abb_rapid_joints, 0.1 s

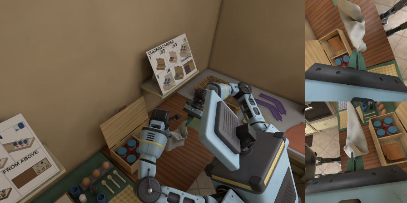R joints 147 42 -92 109 -50 58 154, 458 -37 285, 0 69 -72, 100 0 0, 2. L joints 144 37 -77 96 118 -95 -62, 484 120 322, 5 -33 -94, -77 58 -25, 2. Torso joints 336. Base. Camera 82 678 1141, 51 -57 -65, -74 -67 0
T_ROB_R: MoveAbsJ [147.2,41.7,-92.0,108.6,-49.6,57.5,154.2], vmax, fine, tool0;
T_ROB_R: g_MoveTo 1.8;
T_ROB_L: MoveAbsJ [144.4,37.2,-76.6,96.1,117.5,-94.9,-61.6], vmax, fine, tool0;
T_ROB_L: g_MoveTo 2.3;
Set_torso [336.1];
Set_base [0.0,0.0,0.0];

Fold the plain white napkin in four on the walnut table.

T_ROB_R: MoveAbsJ [151.3,38.9,-92.2,103.8,-48.6,65.6,154.8], vmax, fine, tool0;
T_ROB_R: g_MoveTo 0.2;
T_ROB_L: MoveAbsJ [142.4,39.9,-76.8,98.3,118.9,-90.7,-56.1], vmax, fine, tool0;
T_ROB_L: g_MoveTo 4.5;
Set_base [-0.2,-0.1,0.0];
